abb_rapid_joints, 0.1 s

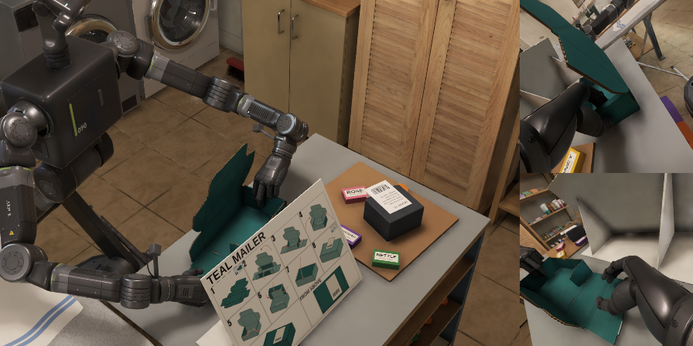R joints 39 41 -34 75 104 -50 7, 564 -187 901, -12 84 -53, 99 14 0, 36, tips 15 21 124, 24 72 125, 7 73 125, -10 40 66, -21 39 60. L joints 60 26 -45 61 97 -82 -72, 553 121 899, 0 -21 -98, 4 98 -21, 8, tips 14 -36 123, 24 -59 125, 6 -59 124, -10 -44 55, -22 -42 51. Torso joints 303. Base. Camera 1258 -1154 2279, -37 66 -66, 88 48 -1
T_ROB_R: MoveAbsJ [39.0,41.0,-33.6,75.4,103.6,-50.2,7.5], vmax, fine, tool0;
T_ROB_R: g_MoveTo 36.2;
T_ROB_R: Set_thumb [14.9,21.4,124.2];
T_ROB_R: Set_index [23.9,72.4,125.4];
T_ROB_R: Set_middle [6.8,72.7,124.9];
T_ROB_R: Set_ring [-9.9,40.2,65.8];
T_ROB_R: Set_little [-21.1,39.0,59.8];
T_ROB_L: MoveAbsJ [59.9,25.9,-44.6,60.7,96.9,-82.2,-72.3], vmax, fine, tool0;
T_ROB_L: g_MoveTo 7.8;
T_ROB_L: Set_thumb [13.9,-36.3,123.4];
T_ROB_L: Set_index [24.0,-59.3,124.8];
T_ROB_L: Set_middle [5.6,-58.9,124.2];
T_ROB_L: Set_ring [-10.4,-43.5,55.2];
T_ROB_L: Set_little [-22.1,-41.7,51.3];
Set_torso [303.1];
Set_base [0.0,0.0,0.0];

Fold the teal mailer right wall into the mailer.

T_ROB_R: MoveAbsJ [38.7,41.3,-33.7,76.2,103.4,-49.8,8.1], vmax, fine, tool0;
T_ROB_R: g_MoveTo 36.4;
T_ROB_R: Set_thumb [14.7,21.6,124.9];
T_ROB_R: Set_middle [6.8,73.3,124.7];
T_ROB_R: Set_ring [-10.2,40.4,65.1];
T_ROB_R: Set_little [-20.6,38.8,59.3];
T_ROB_L: MoveAbsJ [59.7,25.8,-44.8,60.3,96.9,-82.4,-72.2], vmax, fine, tool0;
T_ROB_L: g_MoveTo 0.0;
T_ROB_L: Set_thumb [18.3,-63.4,111.2];
T_ROB_L: Set_index [21.8,-47.5,120.1];
T_ROB_L: Set_middle [5.2,-47.2,118.7];
T_ROB_L: Set_ring [-10.5,-43.3,55.5];
T_ROB_L: Set_little [-21.4,-41.7,51.3];
